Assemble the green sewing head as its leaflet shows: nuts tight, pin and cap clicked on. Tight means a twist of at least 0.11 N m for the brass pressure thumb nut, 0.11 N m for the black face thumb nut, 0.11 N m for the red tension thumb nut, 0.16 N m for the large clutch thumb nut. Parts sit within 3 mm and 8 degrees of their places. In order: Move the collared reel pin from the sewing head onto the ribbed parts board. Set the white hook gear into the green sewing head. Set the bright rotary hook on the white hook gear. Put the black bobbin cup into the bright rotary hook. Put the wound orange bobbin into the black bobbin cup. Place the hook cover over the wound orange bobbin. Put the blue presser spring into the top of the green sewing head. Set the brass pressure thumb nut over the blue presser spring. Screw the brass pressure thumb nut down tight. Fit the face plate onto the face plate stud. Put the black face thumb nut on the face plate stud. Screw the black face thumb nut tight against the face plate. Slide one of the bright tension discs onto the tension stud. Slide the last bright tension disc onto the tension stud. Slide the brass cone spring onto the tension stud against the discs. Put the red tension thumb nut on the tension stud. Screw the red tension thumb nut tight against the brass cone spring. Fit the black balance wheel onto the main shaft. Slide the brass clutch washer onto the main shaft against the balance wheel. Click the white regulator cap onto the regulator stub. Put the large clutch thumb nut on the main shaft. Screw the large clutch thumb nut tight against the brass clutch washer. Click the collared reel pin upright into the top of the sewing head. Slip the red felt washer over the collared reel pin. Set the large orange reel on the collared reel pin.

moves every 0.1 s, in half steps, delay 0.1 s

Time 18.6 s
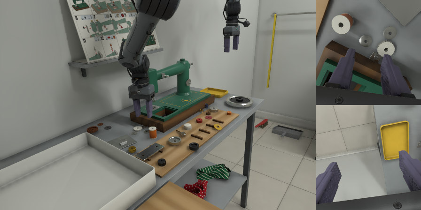C521 R604551570500600500431500427094e655430596 L479595460500600500411500546042e499488395

L470532517500522500500
L477542513
L491528507
L498508502500500502500
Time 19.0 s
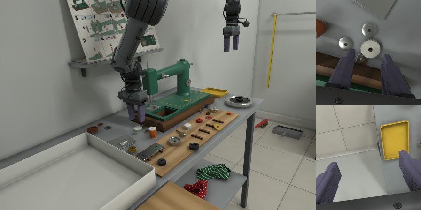C521 R604551570500600500431500427094e655430596 L472602464500600500418500558042e495491401

hold
hold
L498520500
L498538500500500498500
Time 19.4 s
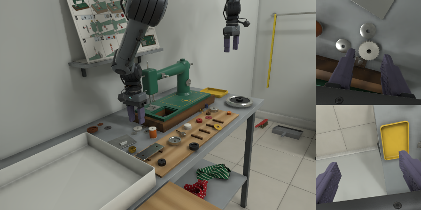C521 R604551570500600500431500427094e655430596 L472603464499600500419500558042e495491402

L500538502
L500528502
L500518500
L500510498
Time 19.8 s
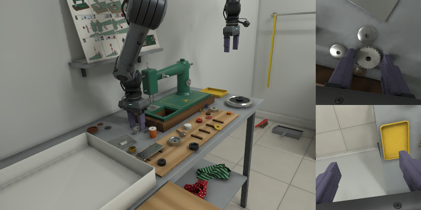C521 R604551570500600500431500427094e655430596 L472611464501600500419501558042e495493406

L500504498
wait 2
L500500500500500500494
L500500500
L500500500500500500494
hold
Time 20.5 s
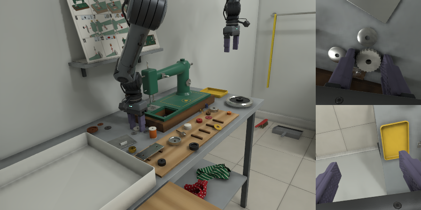C521 R604551570500600500431500427094e655430596 L472612464500600500419500558042e495493407

hold
L500500500500500500494
hold
hold
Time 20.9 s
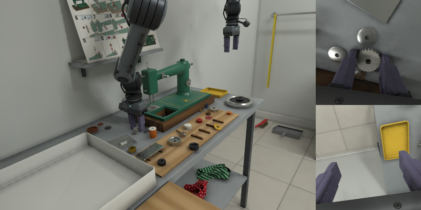C521 R604551570500600500431500427094e655430596 L472612464500600500419500558037e495493407

hold
hold
L500486500
L500460500
L506448497500496500500
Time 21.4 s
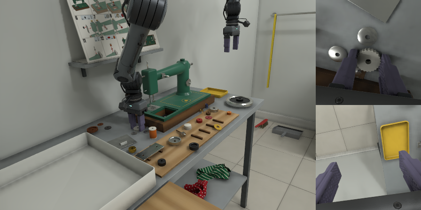C521 R604551570500600500431500427094e655430596 L472609464500600500419500558036e495492404

L514452498500488500500
L522462500500480500500e529496475
L524470499500472500500
L528476499500466500500
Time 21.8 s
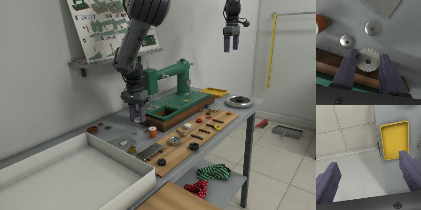C521 R604551570500600500431500427094e655430596 L476599464500600500412500548036e500491398

L530478501500464500500
L534478500500464500500
L534476498500464500500
L534476498500466500500
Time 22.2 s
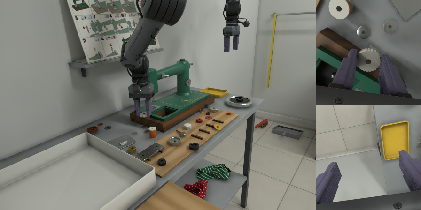C521 R604551570500600500431500427094e655430596 L483594464500600500403500522036e510491395

L532476498500466500500
L532478498500464500500
L530480501500464500500
L527482503500466500500
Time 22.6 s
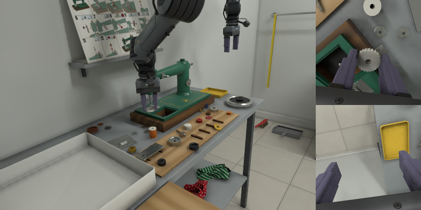C521 R604551570500600500431500427094e655430596 L490588463500600500400500495036e520490392

L525486507500466500500
L523490511500464500500
L524492517500464500500
L525496525500466500500
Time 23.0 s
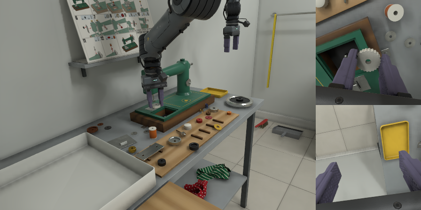C521 R604551570500600500431500427094e655430596 L496586465500600500405500468036e528490393

L521502530500466500500
L518506534500466500500
L514508537500466500500
L512510535500464500500
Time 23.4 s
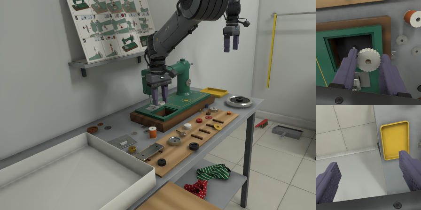C521 R604551570500600500431500427094e655430596 L500586472500600500417500444036e531492398

L511510529500464500500
L508516521500474500500
L506530515500488500500
L503528512
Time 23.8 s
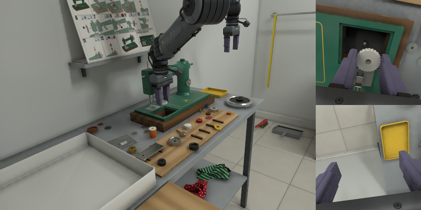C521 R604551570500600500431500427094e655430596 L502590478500600500432500427036e532495403

L503514506
hold
hold
hold
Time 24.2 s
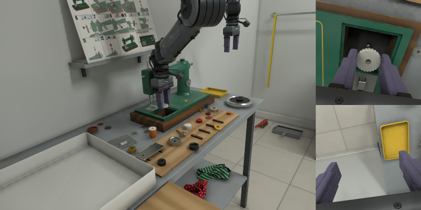C521 R604551570500600500431500427094e655430596 L503593479500600500432500427036e531496404

L500526500
L502552500
L502552502
L500542500
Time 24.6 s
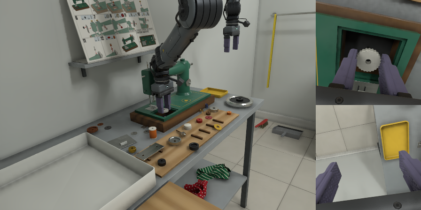C521 R604551570500600500431500427094e655430596 L503601479500600500432500427036e529497408

L500530498
L500520500502500502500
L500510502
L500504500500500500500
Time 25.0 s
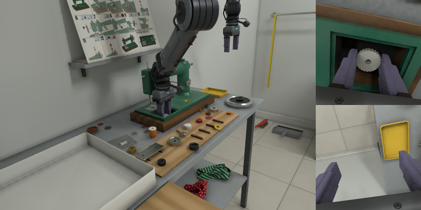C521 R604551570500600500431500427094e655430596 L503606479500600501432500427036e528498409

hold
hold
L500510500
L500516500500500500511
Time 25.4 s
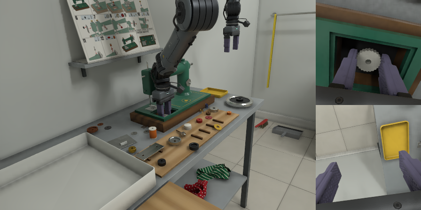C521 R604551570500600500431500427094e655430596 L503607479500600501432500427036e528498410

L500512500
hold
hold
L500494500
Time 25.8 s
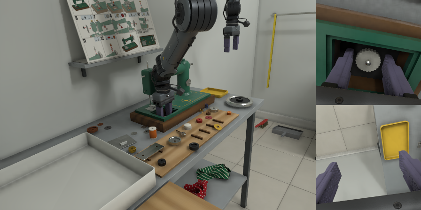C521 R604551570500600500431500427094e655430596 L503609479500600501432500427047e528499411

L500470500
L500444498500500500515
L505432487500506500500
L509432473500512500500
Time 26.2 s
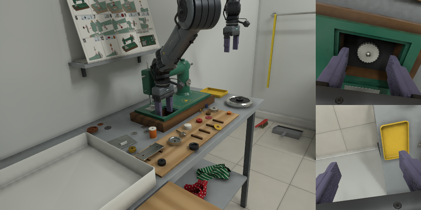C521 R604551570500600500431500427094e655430596 L503598478500600501431501428062e530496405

L512450446500522500500
L517472422498530500500
L517490403498532500500
L513502396500530500500
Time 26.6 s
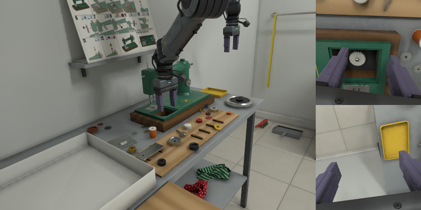C521 R604551570500600500431500427094e655430596 L506591465500600500419500441062e530490394

L510506394500528500500e474444428
L512506394500528500500e467442435
L511506396500528500500
L511512402500526500500
